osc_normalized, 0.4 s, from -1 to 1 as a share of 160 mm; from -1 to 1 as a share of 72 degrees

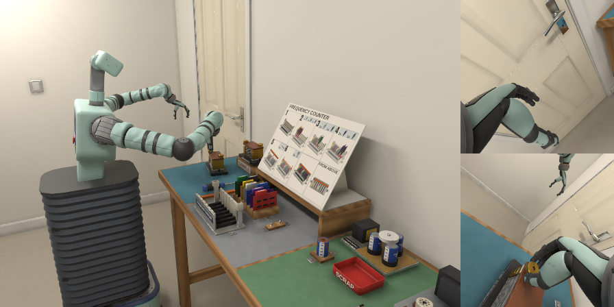R 543 -123 95, 0 0 -100, 28 96 0, 20, tips 13 22 105, 18 55 106, 3 53 105. L 562 415 147, 0 0 -100, -100 0 0, 66, tips 13 0 104, 18 -78 105, 3 -79 106. Base. Camera -41 -1680 658, 38 86 -33, 91 -41 -2

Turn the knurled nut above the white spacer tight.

[-0.001, -0.002, -0.006, -0.001, 0.002, 0.493, 0.34, 0.000, -0.031, 0.002, 0.000, 0.040, -0.001, -0.001, 0.038, 0.002, 0.000, 0.000, 0.000, 0.000, 0.000, 0.000, -0.63, 0.000, 0.000, 0.000, 0.000, 0.000, 0.000, 0.000, 0.000, 0.000, 0.000, 0.000, 0.000]
